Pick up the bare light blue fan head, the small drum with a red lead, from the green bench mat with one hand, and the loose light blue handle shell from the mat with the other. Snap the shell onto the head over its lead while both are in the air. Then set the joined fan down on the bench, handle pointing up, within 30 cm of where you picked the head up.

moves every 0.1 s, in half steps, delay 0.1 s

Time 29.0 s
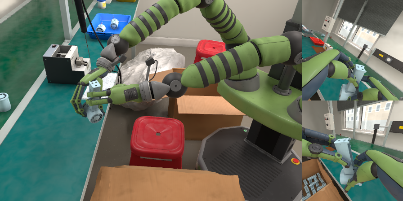C537 R459651430508585448412483457047t516513648i523575644m506575645e553574516 L463631426423543546558520579024t514478647i524439645m506439645e612590439

L501512503
L501514503t501480499i498516494
Rt502527499i497476493 L501514503t501476498i498518492m499511495
R504492500499500502500 L501514503t501472498i497520492m499512495
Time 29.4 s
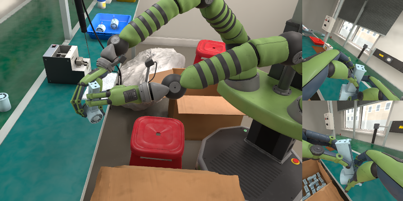C537 R459651431508585449411483457047t515513648i523575644m506575645e553574516 L462632426423543546558520579024t515478647i523439645m506439645e611591440

L501514503t501471498i497521491m500513495
hold
L502508501m500513494
L504500500
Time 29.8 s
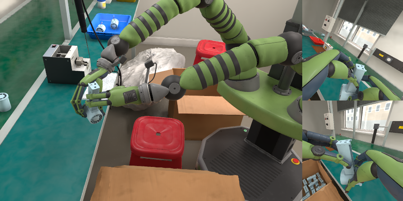C537 R459652431508585449411482457048t514513648i522575644m505575645e553574516 L462633426422543546558520579023t515477647i524439645m507439645e611591440

L504494500
L504490500
L504490500
Rt504527500
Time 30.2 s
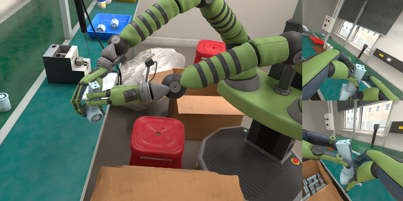C537 R459651430508585448412482457048t515513648i522575644m505575645e553574517 L462632426423543546558520579023t515477647i524439645m507439645e611591440

L504494500
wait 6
Lt501486500i498511496m500507497
Lt501500500i500501500m500501500
Lt500501500i500499500m500499500
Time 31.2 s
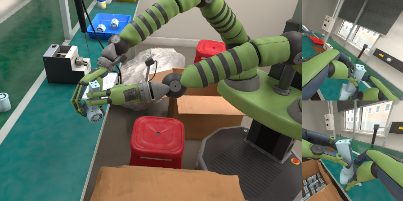C537 R459651430508585448412482457047t516513648i523575644m506575645e553573517 L463631426423544546558520579023t514477647i524439645m507439645e612590439

Lt500501500i500499500m500499500
Rt501526499i498476494m500485495 Lt500501500i500498499m500498499
R503498499 Lt500502500i500498499m500498499
Lt500510500i499491499m500492499
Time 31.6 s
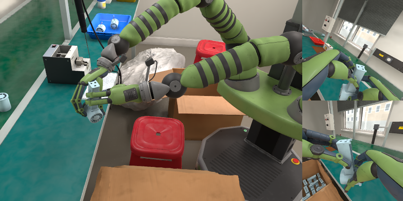C537 R459651431508585448412482457047t516513648i523575644m506575645e553574517 L463631426423543546558520579028t515480647i524436645m507436646e612590439

Lt500510499i499493499m500494499
Lt500506499i499497499
Lt500500499
L513492493m499501500
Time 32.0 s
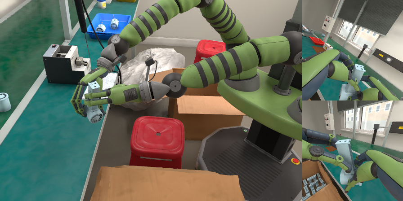C537 R459651430508585448412482457048t515512648i523575645m506575645e553574517 L463631426423543546558520579045t514489646i523429644m507430644e612590439

L531482482i500501500
L558468469e539448489
L582456463
R500500504500504500500 L597450468t500501500
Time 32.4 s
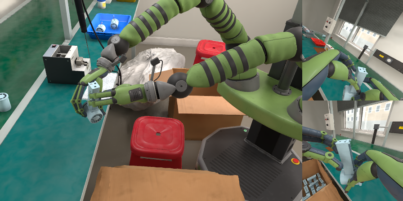C537 R459651430508585448412482457048t515512648i523575645m506575645e553574517 L468628423423543546558520579041t515487646i523430644m506431644e615586438

R495508511499508497500 L608452481
R485518521496514495500 L614456497
R475528532495522493500e480510517 L615460511
R467538544491528491500e475514523 L607464519
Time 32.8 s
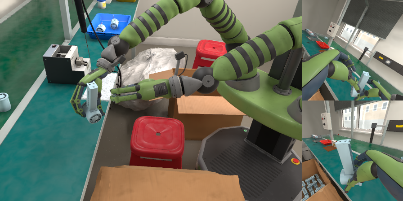C537 R457653432507584447409483462048t515512648i523575645m506575645e552574517 L486620420422543546558520579042t515488646i523430644m506431644e628571438

R461548550489534490500e469518527 L595470521
R455560558489534490500e460526529 L570478517
R450570560491530491500e451534534 L541488512
R450576558493524492500e448540532
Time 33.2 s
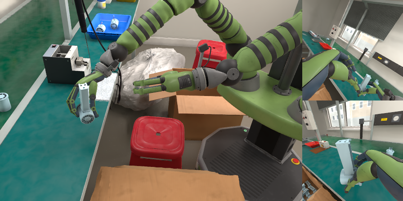C537 R450661440501581441403487480048t515512648i523575645m506575645e548576521 L501616423422543546558520579042t515488646i523430644m506431644e642560442

R456576552496516495500e450544524
R464564544497510496500
R473554536498506499500 L503498499
R480536526
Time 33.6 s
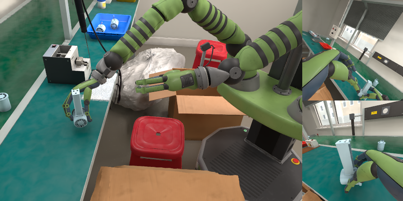C537 R442674449498579439401490490048t515512648i523575645m506575645e539583526 L501615423423543546558520579042t515488646i523430644m506431644e643559442

R490520515
hold
hold
R503496499
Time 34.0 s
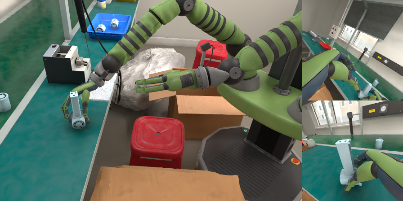C537 R440678452498579439401490491048t515512648i523575645m506575645e537586526 L501615423423543546558520579042t515488646i523430644m506431644e643559442

hold
R503502499
R503512499498500499500
R502520501497500501500
R502518501
R504512502
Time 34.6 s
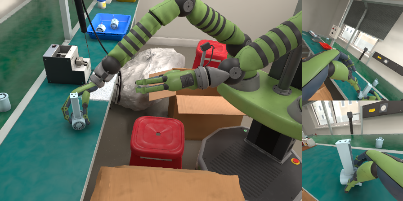C537 R440680451498579438401490491048t515512648i523575645m506575645e537587526 L501615423423543546558520579042t515488646i523430644m506431644e643559442

R505506498
R504504500
hold
R502498501
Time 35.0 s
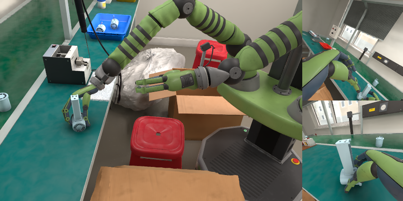C537 R440682451497578438401490491048t515512648i523575645m506575645e536588524 L501615423423543546558520579042t515488646i523430644m506431644e643559442

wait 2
Rt501520501i499482496m500489497
Rt500507500i500494499m500496499
Rt500499500i500501500m500501500
Rt500499500i499501500
Rt500499500i499501499m500501499
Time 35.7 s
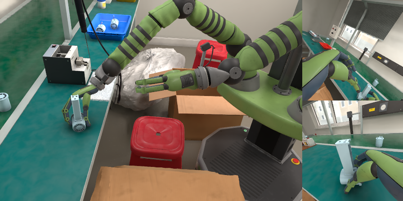C537 R440682451497578438401490491052t515510647i523577645m506577645e536588524 L501615423423543546558520579042t515488646i523430644m506431644e643559442

Rt500499500i500502500m500502500
Rt500495499i500505499m500505499
Rt500486497i500510499m500510499
Rt500486497
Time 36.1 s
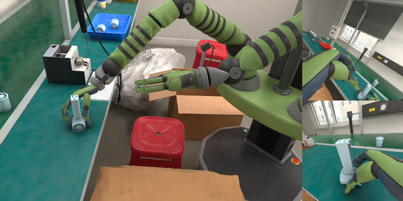C537 R440682452497578438401490491061t515506647i523581644m506581645e536588524 L501615423423543546558520579042t515488646i523430644m506431644e643559442

Rt500492498i500504500
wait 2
R504496502m500499500
R503482513
R504466527
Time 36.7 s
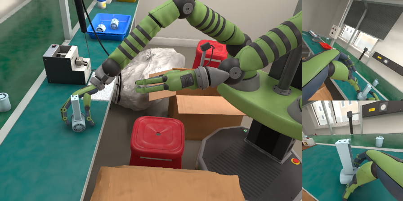C537 R440682452497578438401490491078t515495644i523588644m506588644e536588524 L501615423423543546558520579042t515488646i523430644m506431644e643559442

R504448549
R507440566
R506438581
R507440587
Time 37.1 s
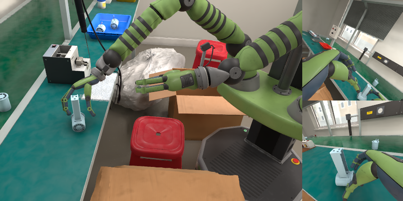C537 R440674460497578438401490491078t515495644i523588644m506587644e538583531 L501615423423543546558520579042t515488646i523430644m506431644e643559442

R507448584
R505454574
R506470550
hold
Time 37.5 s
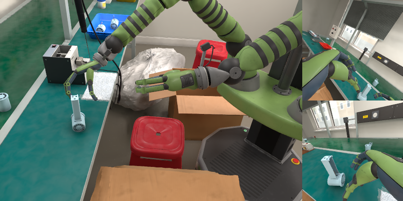C537 R440665474497578438401490491078t515495644i523588644m506587644e542575541 L501615423423543546558520579042t515488646i523430644m506431644e643559441

hold
hold
hold
hold
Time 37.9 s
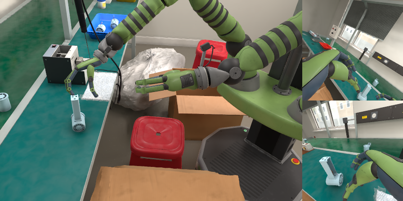C537 R441665475497578438401490491078t515495644i523588644m506587644e543574543 L501615423423543546558520579042t515488646i523430644m506431644e643559441

hold
hold
hold
hold
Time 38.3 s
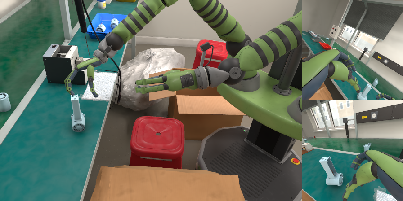C537 R441665475497578438401490491078t515495644i523588644m506587644e543574543 L501615423423543546558520579042t515488646i523430644m506431644e643559441

hold
hold
hold
hold
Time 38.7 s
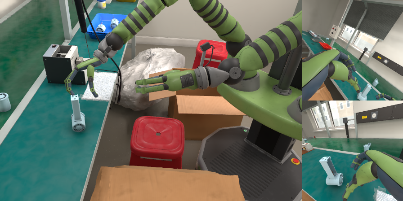C537 R441665475497578438401490491078t515495644i523588644m506587644e543574543 L501615423423543546558520579042t515488646i523430644m506431644e643559441

done
